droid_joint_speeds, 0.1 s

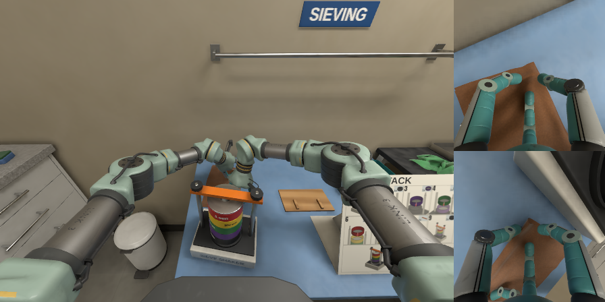R joints 87 14 -106 68 -96 87 113, 537 -37 827, -21 16 -96, -1 99 17, 33, tips 0 -24 147, 21 12 147, -21 12 147. L joints 80 7 -99 51 -103 44 -55, 720 -37 837, 44 -43 -79, -9 -89 44, 32, tips 0 24 146, 20 -12 146, -21 -12 146. Torso joints 339. Base. Head 0 36. Camera 116 0 1389, 81 0 -59, 0 -100 0

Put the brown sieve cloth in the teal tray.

[0.05, 0.03, 0.01, 0.04, 0.01, 0.03, 0.00, 0.72, 0.000, 0.000, 0.000, 0.012, 0.002, 0.001, -0.012, 0.007, 0.000, 0.05, 0.02, -0.01, 0.07, -0.03, 0.03, 0.07, 0.72, 0.000, 0.014, 0.001, 0.011, -0.007, 0.000, 0.000, 0.000, 0.000, 0.000, 0.000, 0.000, 0.00, 0.00, 0.00]
